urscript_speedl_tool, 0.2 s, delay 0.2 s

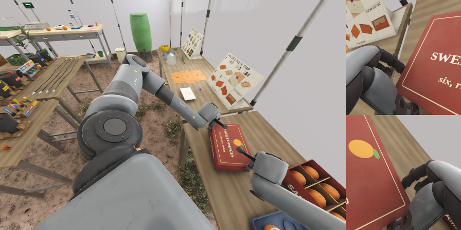R 377 567 192, 0 100 0, 83 0 56, 39, tips 17 7 124, 27 81 125, 6 44 72, -13 40 63. L 240 567 427, 0 100 0, -64 0 -77, 33, tips 17 -12 124, 26 -79 125, 6 -44 71, -13 -41 64. Base. Head 48 48. Camera 643, 0 74 67, 100 0 0

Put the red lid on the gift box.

speedl(in_tool([-0.032, -0.002, -0.116, 0.00, 0.00, 0.00]), a=5) # right
rq_move(153) # right
set_thumb([0.000, 0.006, 0.000]) # right
set_index([0.000, 0.000, 0.000]) # right
set_middle([0.000, 0.000, 0.000]) # right
set_ring([0.000, 0.000, 0.000]) # right
speedl(in_tool([-0.029, -0.012, -0.118, 0.00, 0.00, 0.00]), a=5) # left
rq_move(175) # left
set_thumb([0.000, 0.000, 0.000]) # left
set_index([0.000, 0.000, 0.000]) # left
set_middle([0.000, 0.000, 0.000]) # left
set_ring([0.001, -0.001, 0.005]) # left
set_base([0.000, 0.000, 0.00])
set_head([0.00, 0.00])
